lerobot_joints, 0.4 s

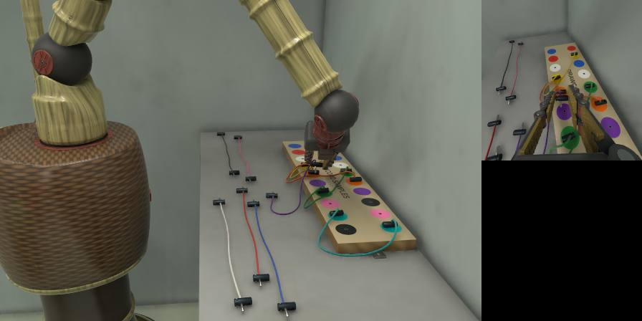R joints 42 35 30 78 53 67 40, 596 -234 90, 33 69 -65, 89 -45 -2, 28. Torso joints 207. Base. Camera 56 -1056 475, 35 86 -37, 93 -37 0
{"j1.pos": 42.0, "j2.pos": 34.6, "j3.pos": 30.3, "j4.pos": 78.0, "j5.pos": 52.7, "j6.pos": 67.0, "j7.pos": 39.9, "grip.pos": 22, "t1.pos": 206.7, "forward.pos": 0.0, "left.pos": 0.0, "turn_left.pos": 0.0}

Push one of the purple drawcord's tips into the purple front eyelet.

{"j1.pos": 41.7, "j2.pos": 36.8, "j3.pos": 30.6, "j4.pos": 76.5, "j5.pos": 53.9, "j6.pos": 66.3, "j7.pos": 38.8, "grip.pos": 20, "t1.pos": 206.9, "forward.pos": 0.0, "left.pos": 0.0, "turn_left.pos": 0.0}
